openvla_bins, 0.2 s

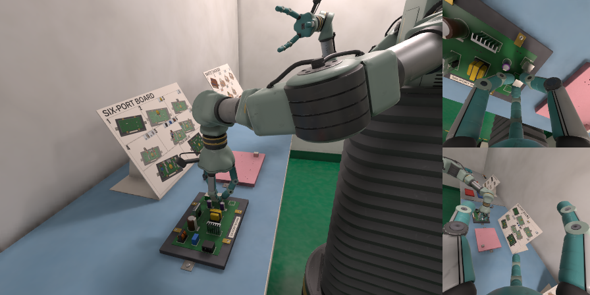R 249 -442 870, -78 37 -51, -61 -24 75, 142, tips 0 -82 147, 71 41 147, -71 41 147. L -6 129 639, 6 91 42, -66 -28 69, 12, tips 0 15 146, 11 -6 146, -12 -8 146. Base. Camera 420, -6 -91 -42

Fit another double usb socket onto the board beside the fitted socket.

128 128 128 128 128 128 255 128 128 128 128 128 128 128 128 128 129 129 127 128 131 129 1 128 128 128 128 128 128 128 128 128 128 128 128
